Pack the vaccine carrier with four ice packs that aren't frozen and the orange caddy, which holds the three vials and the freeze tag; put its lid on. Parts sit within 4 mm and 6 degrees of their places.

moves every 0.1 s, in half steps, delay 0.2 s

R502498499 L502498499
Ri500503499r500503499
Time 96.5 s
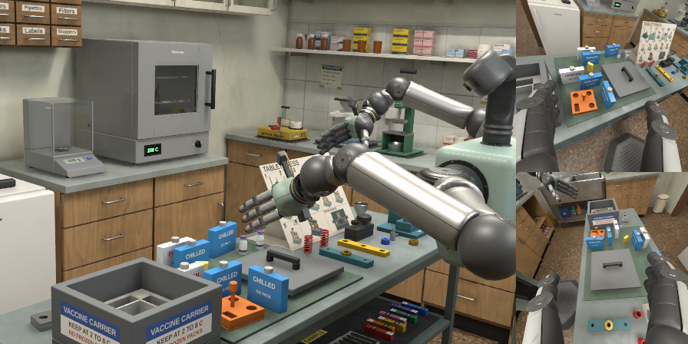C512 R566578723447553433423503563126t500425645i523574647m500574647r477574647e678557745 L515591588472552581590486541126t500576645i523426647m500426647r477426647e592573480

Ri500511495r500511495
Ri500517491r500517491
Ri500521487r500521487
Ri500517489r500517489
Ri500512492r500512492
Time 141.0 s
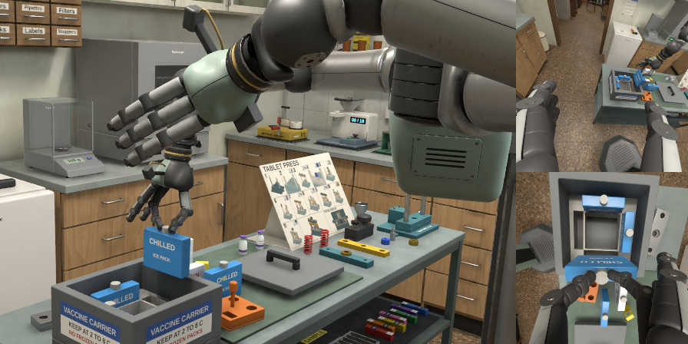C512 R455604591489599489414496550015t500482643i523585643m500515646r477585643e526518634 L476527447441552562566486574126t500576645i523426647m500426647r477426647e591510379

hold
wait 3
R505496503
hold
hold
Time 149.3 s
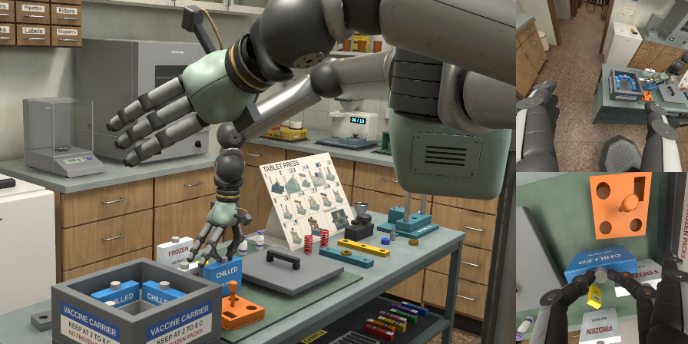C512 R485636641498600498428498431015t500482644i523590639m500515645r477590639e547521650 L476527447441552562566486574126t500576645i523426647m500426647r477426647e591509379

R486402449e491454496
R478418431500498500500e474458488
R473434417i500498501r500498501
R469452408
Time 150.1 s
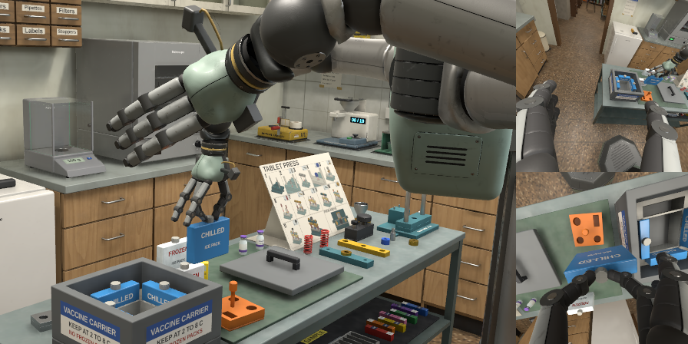C512 R476604614498600499428498430015t500482644i523584643m500515645r477584643e539506646 L476527447441552562566486574126t500576645i523426647m500426647r477426647e590509379

R467486399i500498501r500498501e439498438
R466486395e440496432
R469492400e444484425
R469494400e447488421
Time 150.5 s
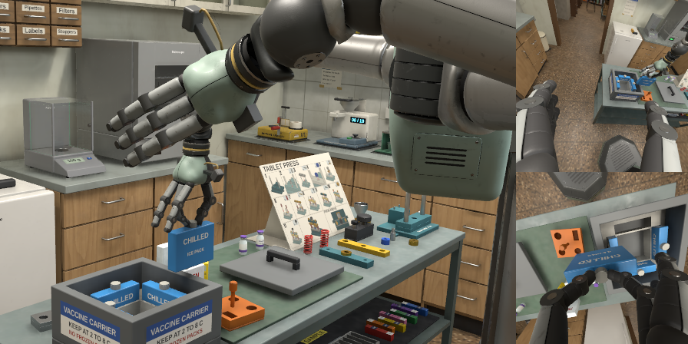C512 R467600591498600498429498430015t500482644i523582643m500515645r477582643e525503632 L476527447441552562566486574126t500576645i523426647m500426647r477426647e591509379

R471498408500498502500e456500427
R480514431e466510438
R489522460
R496514485
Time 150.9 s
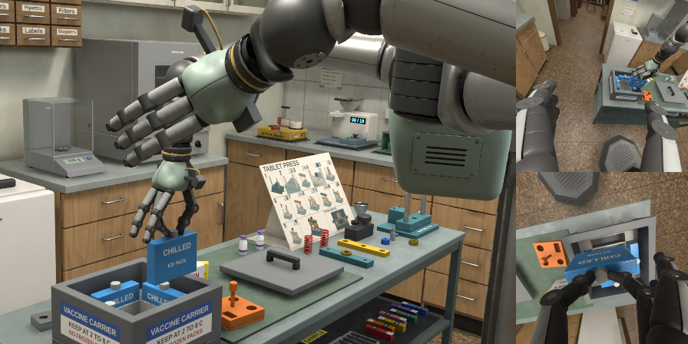C512 R460600569498600499429498430015t500482644i523581644m500515645r477581644e513501616 L476527446441552562566486574126t500576645i523426647m500426647r477426647e591509379

R500502498
hold
hold
hold
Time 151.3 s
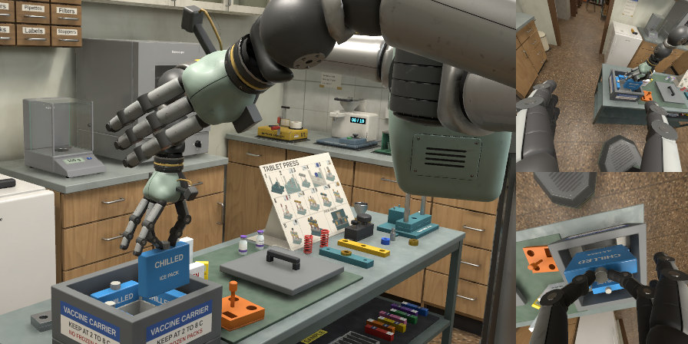C512 R457604564498600499429497429015t500482644i523581644m500515645r477581644e511503611 L476527447441552562566486574126t500576645i523426647m500426647r477426647e591509379

R504516501500498502500
R503538503501496502500
R503560505
R501570502
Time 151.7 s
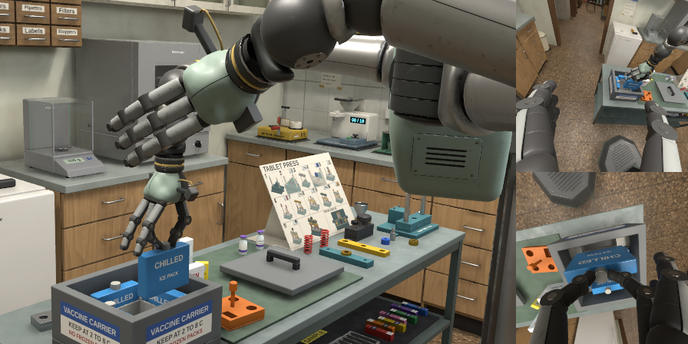C512 R458605564497600498430497429015t500482644i523581644m500515645r477581644e511504611 L476527446441552562566486574126t500576645i523426647m500426647r477426647e591509379

R501566502
R503556503
R504540501
R504534501e498516489
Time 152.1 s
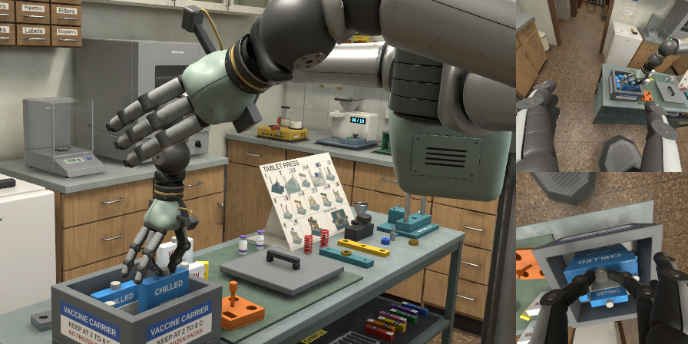C512 R458620564497600499431497428015t500482644i523581644m500515645r477581644e509514608 L476527447441552562566486574126t500576645i523426647m500426647r477426647e591509379

R502538500
R502544500
R502542500
R503534503
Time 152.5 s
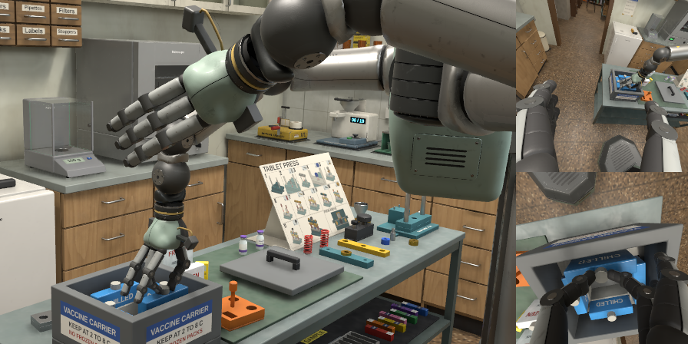C512 R458629564497600499431497428015t500482644i523581644m500515645r477581644e509519606 L476527446441552562566486574126t500576645i523426647m500426647r477426647e591509379

R503518503
hold
hold
hold
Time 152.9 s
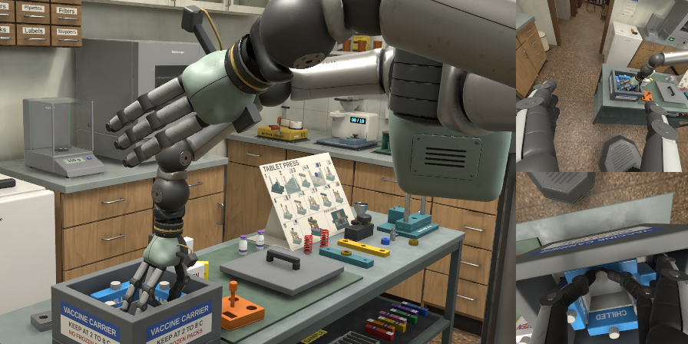C512 R458637564497600499431497428015t500482644i523581644m500515645r477581644e509524604 L476527446441552562566486574126t500576645i523426647m500426647r477426647e591509379

Rt500514495i500499500m500478490r500499500
Rt500505498m500492497
Rt500499500i500501500m500500501r500501500
Ri500501500m500501500r500501500
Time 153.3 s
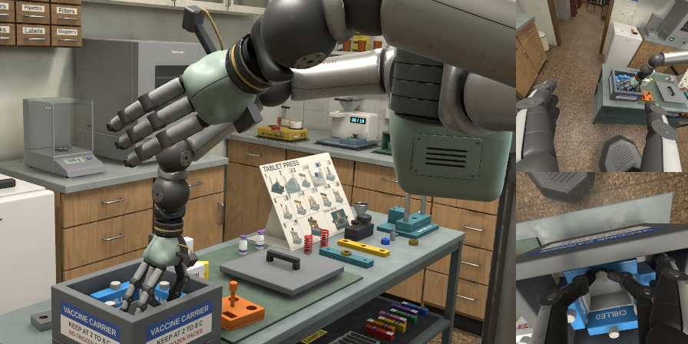C512 R457637564497600499431497428015t500482644i523581644m500515645r477581644e509524604 L476527446441552562566486574126t500576645i523426647m500426647r477426647e590509379

Rt500499500
Rt500499500m500500499
Rt500497500m500502499
R504496501t500491501i500507496m500508500r500507496
R504478501t500486501i500511493m500513501r500511493
R501456502i500512492m500510501r500512492
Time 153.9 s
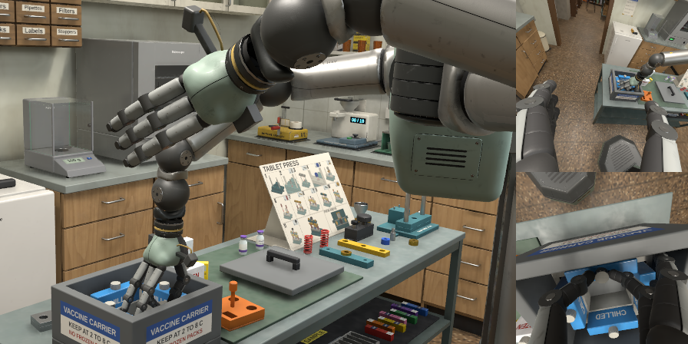C512 R457637564497600499431497428020t500480644i523581644m500518646r477581644e509524604 L476527446441552562566486574126t500576645i523426647m500426647r477426647e590509379

R502430507498502500500t500495501i500511492r500511492
R505418514498506500500t500499500i500511491r500511491e506448526
R505432530497518497500i500509493r500509493
R509464547494528492500
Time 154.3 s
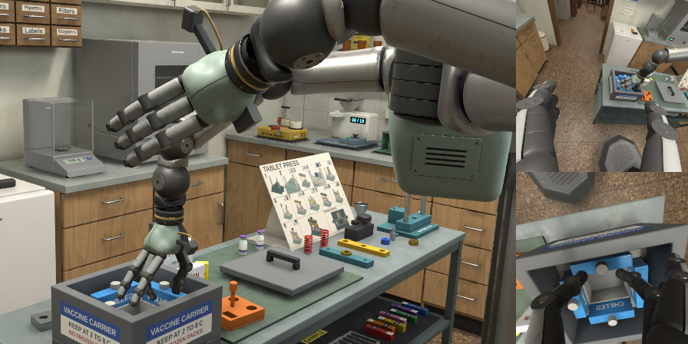C512 R458628564497600499430497428042t500469645i523593637m500529646r477593637e509519607 L476527446441552562566486574126t500576645i523426647m500426647r477426647e591509379

R509490558492534492500
R507506557489536493500i500501499r500501499
R507512557489536495500
R509510556491534496500
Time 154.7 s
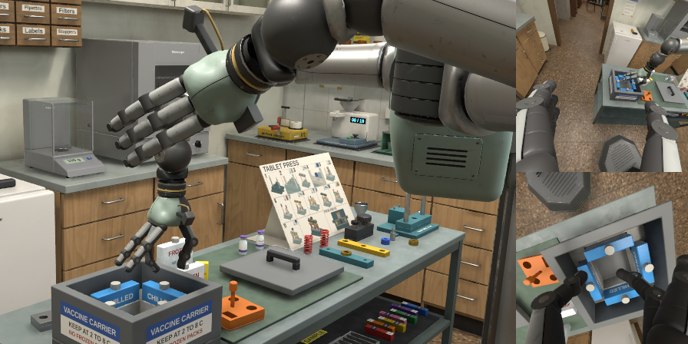C512 R459619573500600495418497443042t500469645i523602629m500529646r477602629e513514616 L476527446441552562566486574126t500576645i523426647m500426647r477426647e590509379

R511510556491534496500
R507510555490534498500e524508535
R509512558490536498500e526508535
R509510556488536497500e532518537
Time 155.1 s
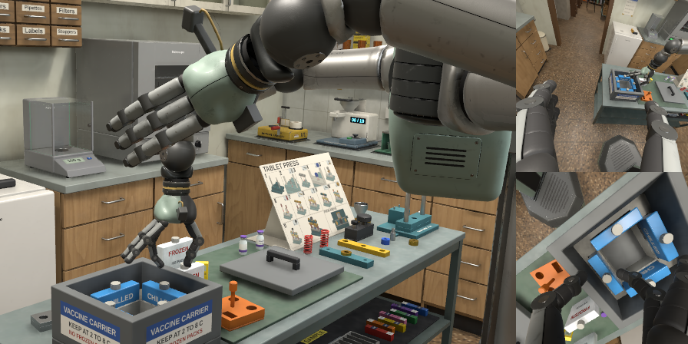C512 R460622585501599487406497467042t500469645i523603629m500529646r477603629e519518625 L476527447441552562566486574126t500576645i523426647m500426647r477426647e591509379

R509510558488536499500e538520540
R509510556490534500500
R509512556490534500500
R509512556489536502500
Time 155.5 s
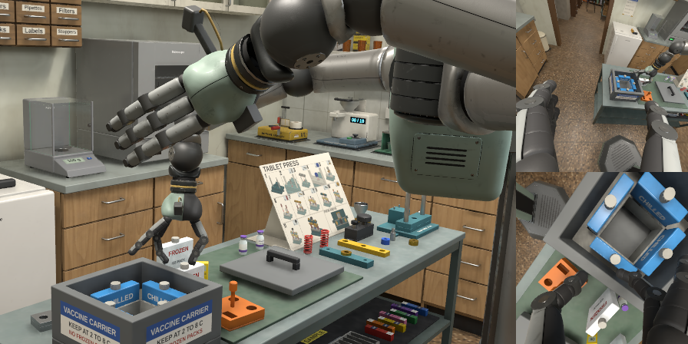C512 R461624597498598479400497494042t500469645i523603629m500529646r477603629e527521634 L476527446441552562566486574126t500576645i523426647m500426647r477426647e591509379

R509512556489536502500
R509510556489536503500
R509510556489534503500
R509512556491534504500
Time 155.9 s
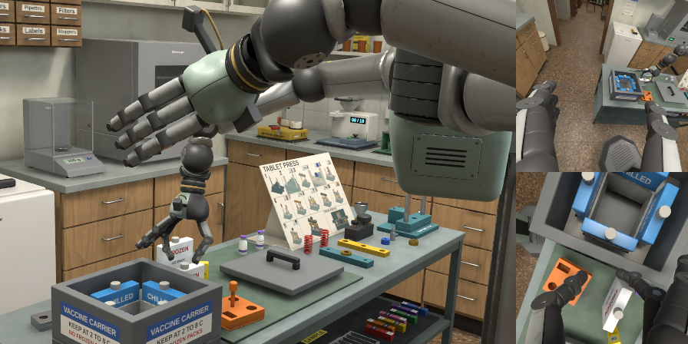C512 R463627609491596473402497522042t500469645i523603629m500529646r477603629e535525642 L476527447441552562566486574126t500576645i523426647m500426647r477426647e591509379

R510512554490534506500
R510510552490534506500
R509510556490536506500e544508521
R508510553492536506500e541508518
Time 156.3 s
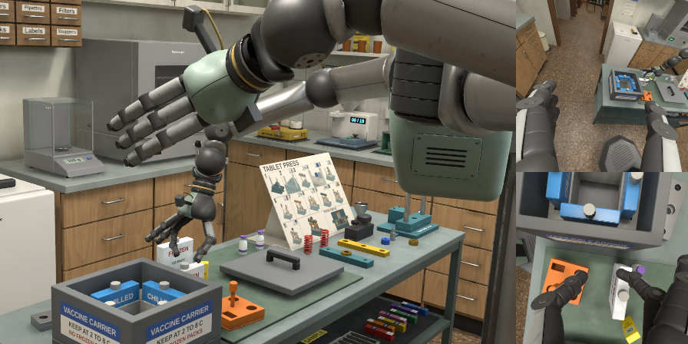C512 R464630620481593469411497546042t500469645i523603629m500529646r477603629e545528648 L476527447441552562566486574126t500576645i523426647m500426647r477426647e590509379

R510512554492536508500e541514518
R510512552492534508500e541512516
R510510552492534508500
R508510551494534509500
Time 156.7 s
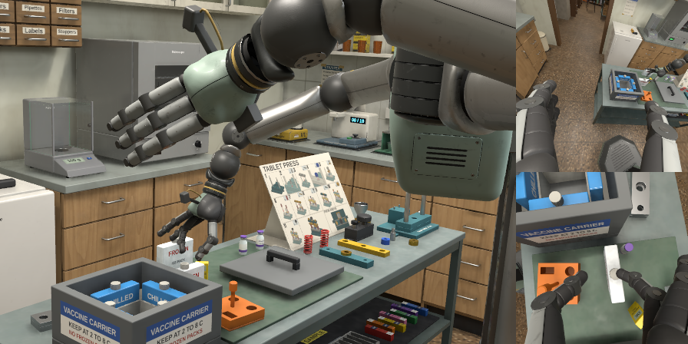C512 R466633633468590470428497569042t500469645i523603629m500529646r477603629e555531652 L476527447441552562566486574126t500576645i523426647m500426647r477426647e590509379

R510512552496534509500
R510512552496536509500
R510512552495536511500
R508510551495534511500
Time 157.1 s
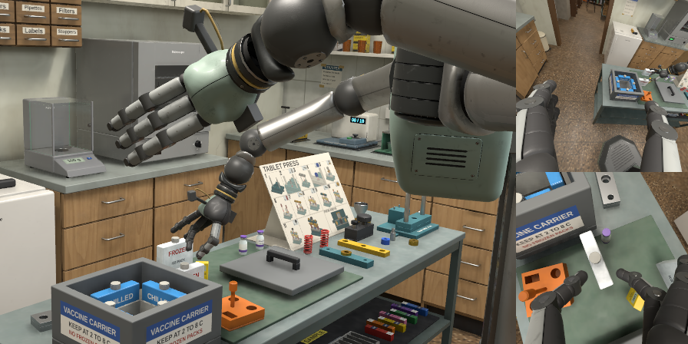C512 R467636644456586476448497585042t500469645i523603629m500529646r477603629e564533655 L476527447441552562566486574126t500576645i523426647m500426647r477426647e590509379

R508512551496536509500
R508512551498536510500
R509516547499534512500
R509524546500532510500
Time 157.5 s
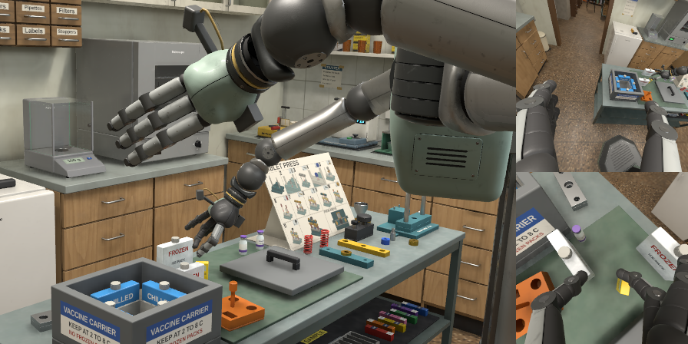C512 R468639656444582487474498597042t500469645i523603629m500529646r477603629e571536656 L476527447441552562566486574126t500576645i523426647m500426647r477426647e590509379

R506532534500522508500
R503538521501514504500e499536485
R502524509
R504508501
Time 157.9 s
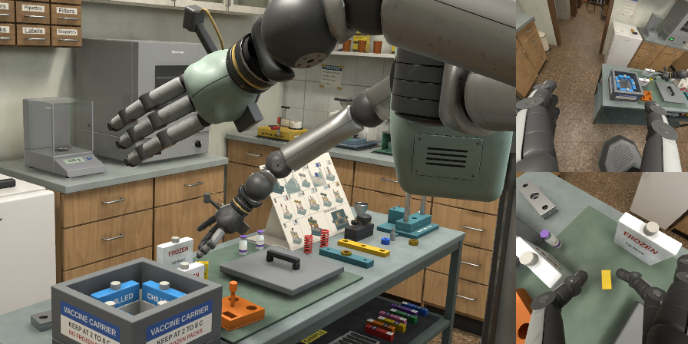C512 R469644666437578500496497600042t500469645i523603629m500529646r477603629e574541655 L476527447441552562566486574126t500576645i523426647m500426647r477426647e590509379

R502496499500500502500
hold
hold
hold
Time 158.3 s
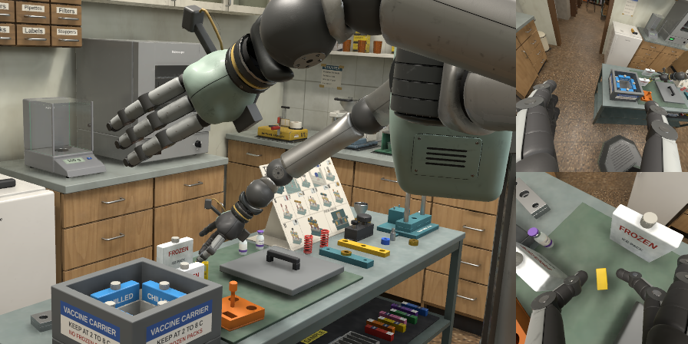C512 R469648667437577501499497600042t500469645i523603629m500529646r477603629e574544654 L476527447441552562566486574126t500576645i523426647m500426647r477426647e590509379

hold
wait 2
R500498498
hold
hold
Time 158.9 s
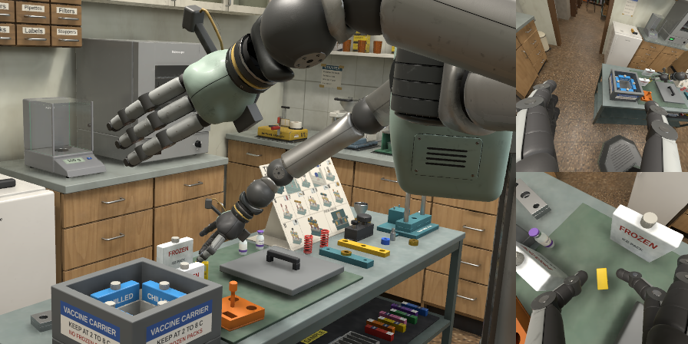C512 R470647667436577501499497600042t500469645i523603629m500529646r477603629e574544654 L476527447441552562566486574126t500576645i523426647m500426647r477426647e590509379

hold
R502512499t500503500m500497500
R505524497502502500500t500507500m500493500e501526488
R505526497t500510500m500490500e501528486
R504520499t500512500m500489500e498522489
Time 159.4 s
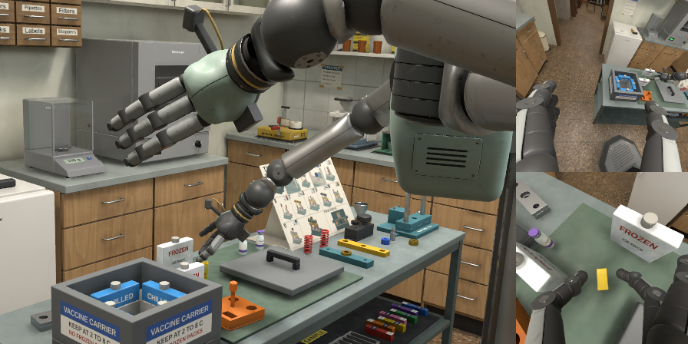C512 R469648667436577501499497600041t500469645i523603629m500529646r477603629e574545654 L476527447441552562566486574126t500576645i523426647m500426647r477426647e590509379

R502512500t500512500m500489500e496516493
R502510500t500503499i500499501m500495499r500499501e498514493
Rt500501500i500500501m500499500r500500501
Rt500503499m500495498
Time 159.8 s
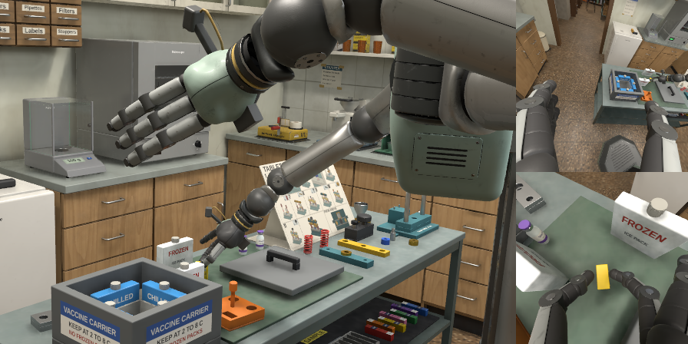C512 R470653666436577502499497600019t500481645i523603629m500517647r477603629e574550651 L476527447441552562566486574126t500576645i523426647m500426647r477426647e590509379

Rt500509497i500496503m500487495r500496503
Rt500514495i500494505m500479491r500494505
R500494498t500515494i500492506m500479491r500492506
R500472498500504500500i500494504r500494504
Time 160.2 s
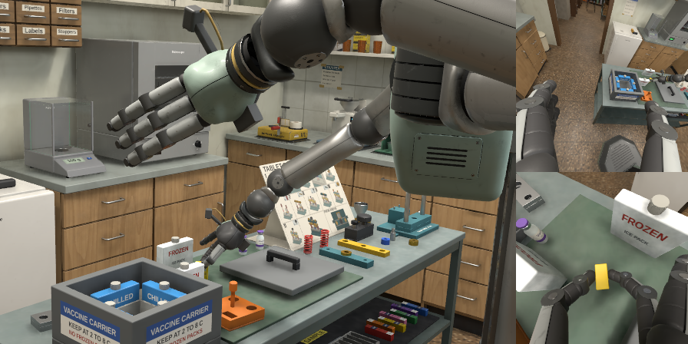C512 R470654667436577502500497600014t500483644i523601631m500515646r477601631e574550651 L476527447441552562566486574126t500576645i523426647m500426647r477426647e590509379

R502448499500508500500i500496503r500496503e528482513
R506424493500510500500
R508414483500514500500i500501499r500501499
R509422471500516500500
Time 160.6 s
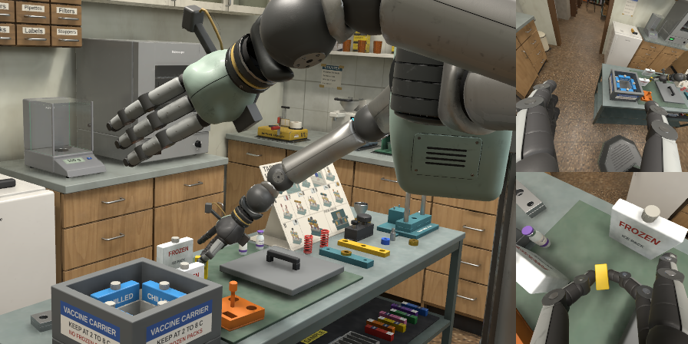C512 R470649666436577504503497600012t500484644i523588640m500514646r477588640e577548653 L476527447441552562566486574126t500576645i523426647m500426647r477426647e590509379

R514448460500516500500
R515456454500516500500
R518468445500516500500
R522480435500518500500
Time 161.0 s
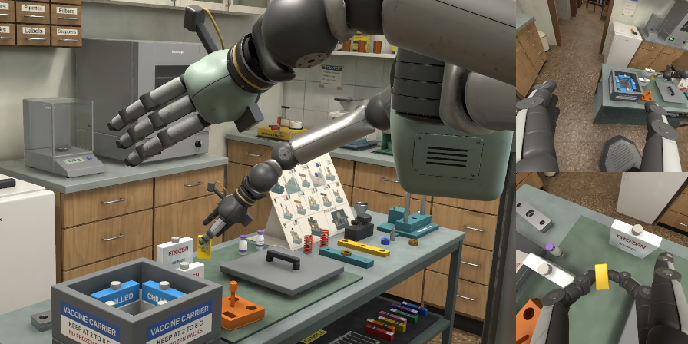C512 R472633661438577512514496599012t500484644i523586642m500514646r477586642e584541657 L476527447441552562566486574126t500576645i523426647m500426647r477426647e590509379

R526484426500520500500
R530486419500524500500
R532488411500526500500
R533490405500526500500e525588432
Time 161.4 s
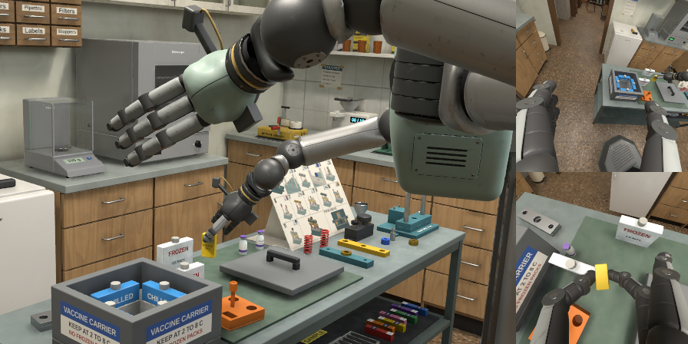C512 R476628646440577520528497596012t500484644i523585643m500514646r477585643e593552652 L476527447441552562566486574126t500576645i523426647m500426647r477426647e590509379

R531490405502526500500e519580429
R531492407502526500500e509558447
R530492413500524502500e483518486
R525502424498522501500
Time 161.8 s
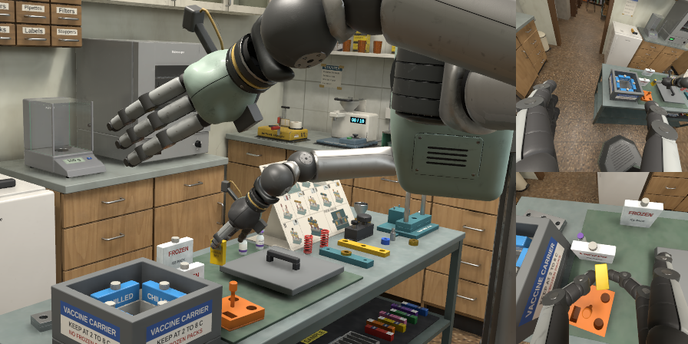C512 R483626626445577531545496589012t500484644i523585643m500514646r477585643e599571637 L476527447441552562566486574126t500576645i523426647m500426647r477426647e590509379

R521514439500520500500
R518520451500518500500
R517534457500518500500
R516560459498520500500
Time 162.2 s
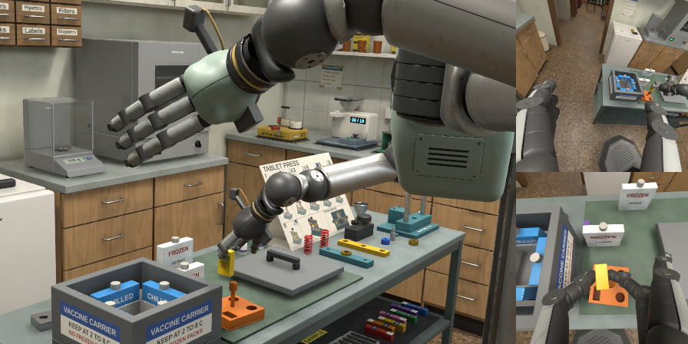C512 R488626609451577540560496580012t500484644i523585643m500514646r477585643e589570640 L476527446441552562566486574126t500576645i523426647m500426647r477426647e590509379

R513570470500518498500
R511562482500512498500
R506542493500506500500
R506522499
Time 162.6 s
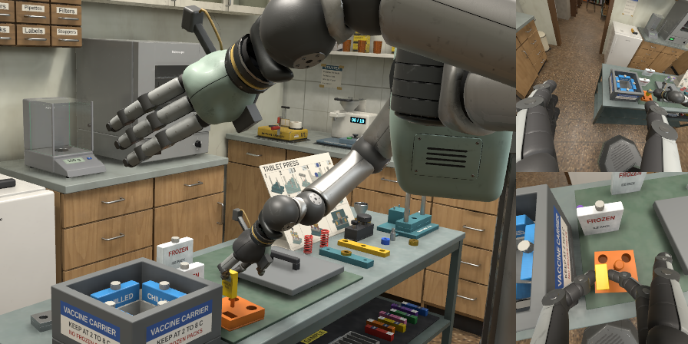C512 R491635602456577547570496572012t500484644i523585643m500514646r477585643e572567639 L476527447441552562566486574126t500576645i523426647m500426647r477426647e590509379

hold
R502500500
hold
hold
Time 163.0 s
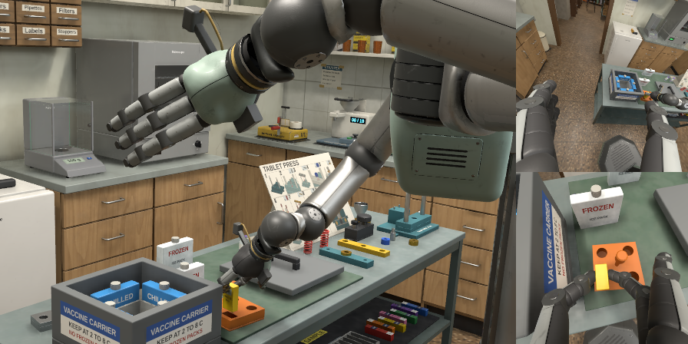C512 R492643601458577549573496569012t500484644i523585643m500514646r477585643e569569637 L476527447441552562566486574126t500576645i523426647m500426647r477426647e590509379

hold
hold
hold
hold
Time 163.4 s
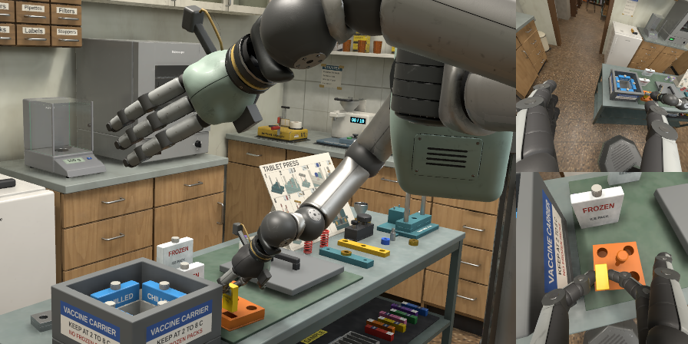C512 R491643601458577549572496569012t500484644i523585643m500514646r477585643e569569637 L476527447441552562566486574126t500576645i523426647m500426647r477426647e590509379

hold
R503500503500502500500
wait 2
R501496502499500496500
R501496504498500491500
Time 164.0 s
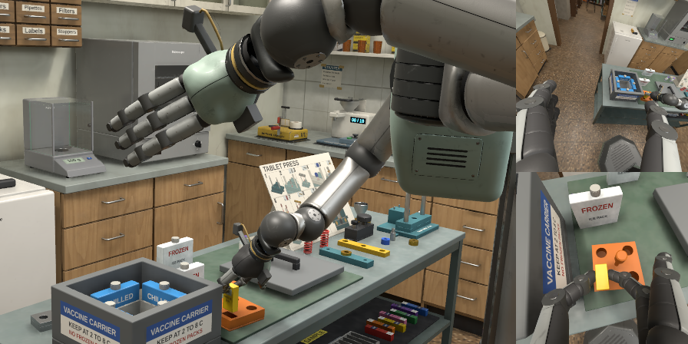C512 R492643601459577549573496568012t500484644i523585643m500514646r477585643e569569637 L476527447441552562566486574126t500576645i523426647m500426647r477426647e590509379

R502498507498500491500
R502500507498500493500
R501500504499500496500
hold
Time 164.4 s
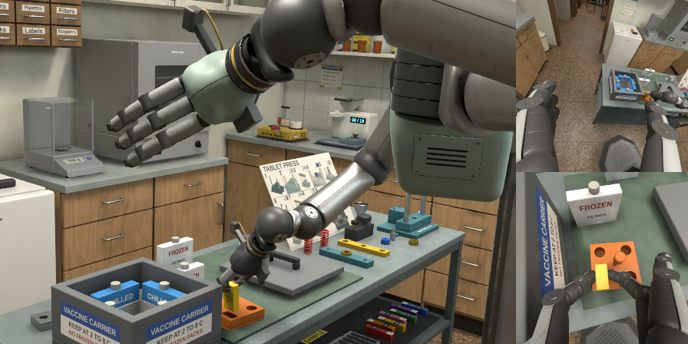C512 R492643602463580548573492568012t500484644i523585643m500514646r477585643e574573634 L476527447441552562566486574126t500576645i523426647m500426647r477426647e590509379

hold
hold
hold
hold
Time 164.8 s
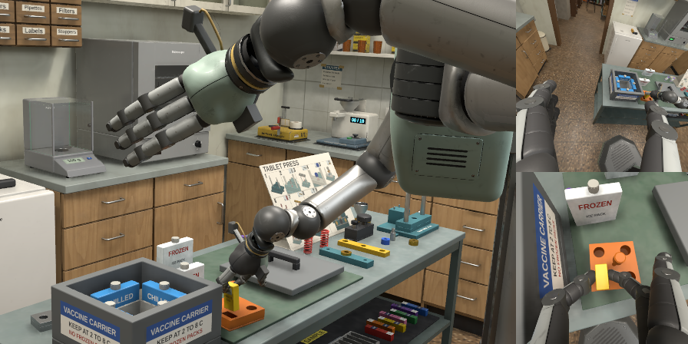C512 R491643602464580548573491568012t500484644i523585643m500514646r477585643e576575633 L476527447441552562566486574126t500576645i523426647m500426647r477426647e590509379

hold
R502500499498502500500
R502502499497502497500e502514484
R502502499497500497500
R500502498499500498500
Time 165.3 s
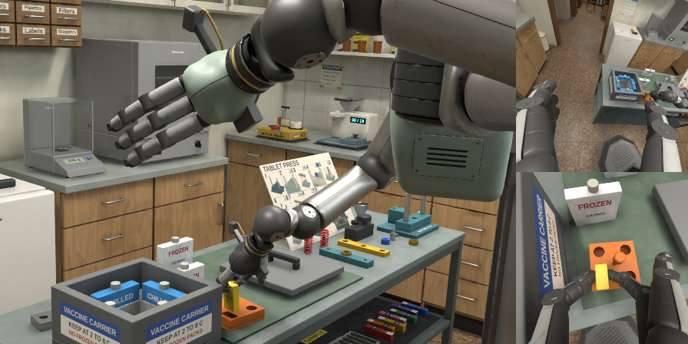C512 R491643602465581548573492568012t500484644i523585643m500514646r477585643e576575633 L476527447441552562566486574126t500576645i523426647m500426647r477426647e590509379

R500502500499500498500
R502506500
R502508500498500500500
R502510500
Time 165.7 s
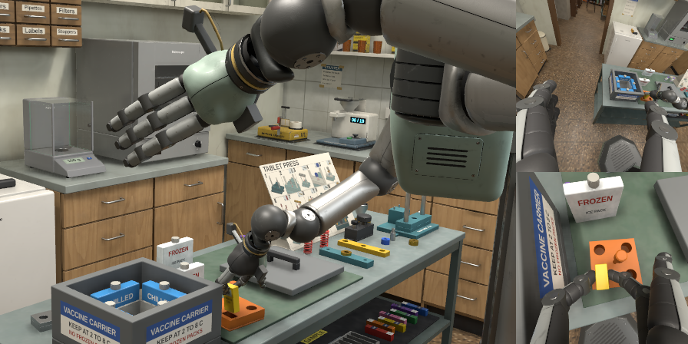C512 R491644601467582546573491568012t500484644i523585643m500514646r477585643e577578629 L476527446441552562566486574126t500576645i523426647m500426647r477426647e590509379

R501510502
R501508502
R502508500
R502510500
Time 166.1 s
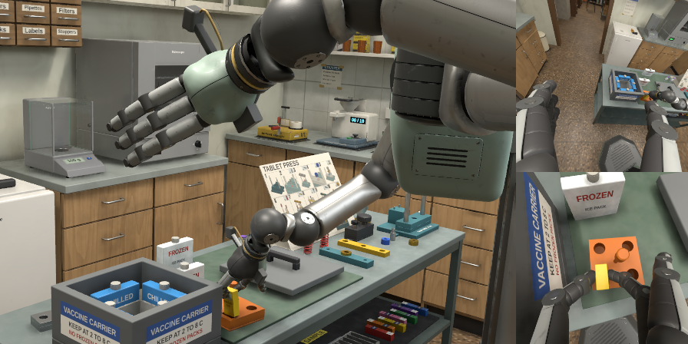C512 R491647602467583546573491568012t500484644i523585643m500514646r477585643e578579628 L476527446441552562566486574126t500576645i523426647m500426647r477426647e590509379

R502512500
R502498500
R504496499
hold
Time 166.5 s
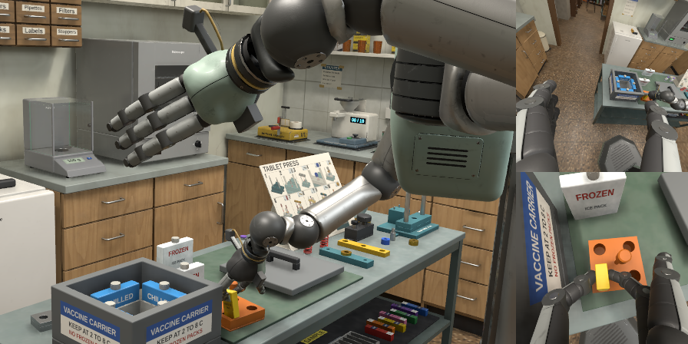C512 R491648602467583546573492568012t500484644i523585643m500514646r477585643e579580627 L476527446441552562566486574126t500576645i523426647m500426647r477426647e590509379

hold
hold
hold
R504484499
R504474499
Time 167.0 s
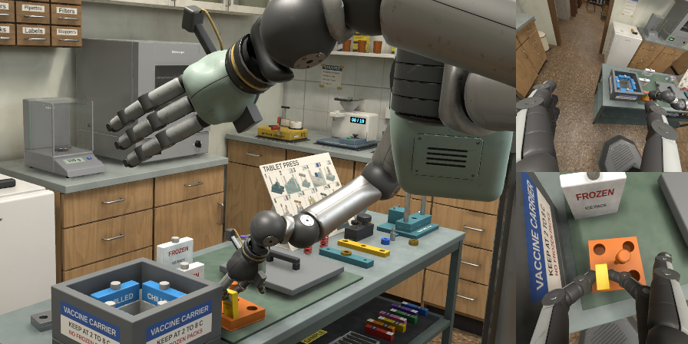C512 R491648601467583546573491568012t500484644i523585643m500514646r477585643e579580627 L476527446441552562566486574126t500576645i523426647m500426647r477426647e590509379

R501480502
hold
hold
hold
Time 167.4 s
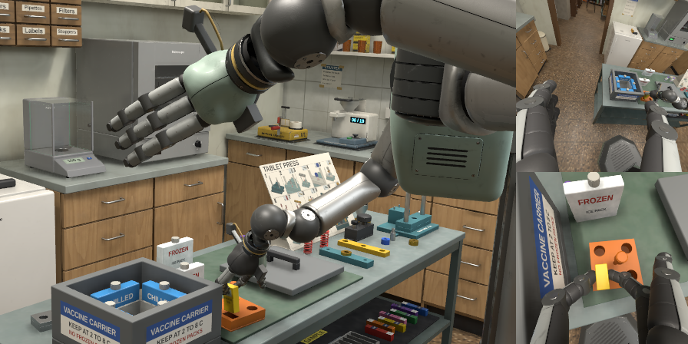C512 R491644601467583546573492568012t500484644i523585643m500514646r477585643e578579629 L476527447441552562566486574126t500576645i523426647m500426647r477426647e590509379

hold
R504500501498500500500
R504500501499500498500
R504500499499500498500
R502500500497500497500
R504502499
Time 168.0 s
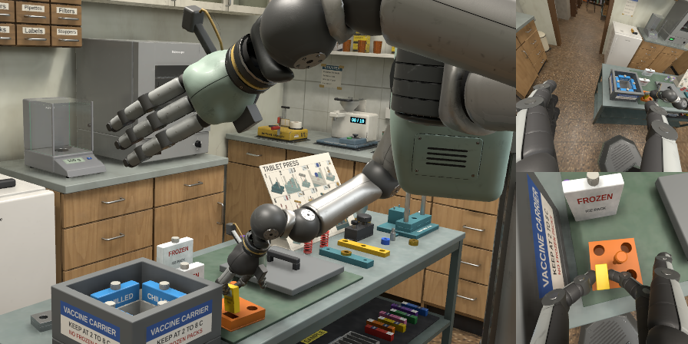C512 R491644601468583545573491568012t500484644i523585643m500514646r477585643e579579628 L476527447441552562566486574126t500576645i523426647m500426647r477426647e590509379

R504502499499500498500
R504504501499500498500
R504506501
R502508500498498500500
